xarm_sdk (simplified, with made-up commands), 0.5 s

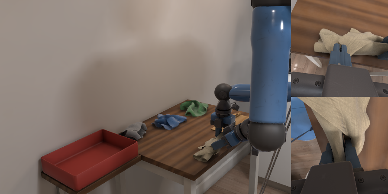R 388 -52 16, 0 0 -100, 100 8 0, 25. L 338 74 58, 79 7 -62, 8 -100 0, 3. Base. Camera -336 1121 702, 67 -66 -33, -71 -70 -5
right.set_servo_cartesian([387.9, -52.0, 15.9, 179.9, 0.1, 94.8])
right.set_gripper_position(227)
left.set_servo_cartesian([337.9, 74.1, 58.2, 180.0, -52.0, 4.8])
left.set_gripper_position(23)
base.move(0.0, 0.0, 0.0)

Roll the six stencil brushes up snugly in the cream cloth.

right.set_servo_cartesian([388.7, -52.4, 15.5, 179.9, 0.2, 94.4])
right.set_gripper_position(212)
left.set_servo_cartesian([337.3, 75.0, 56.4, 180.4, -51.9, 4.7])
left.set_gripper_position(154)
base.move(0.1, 0.0, 0.0)
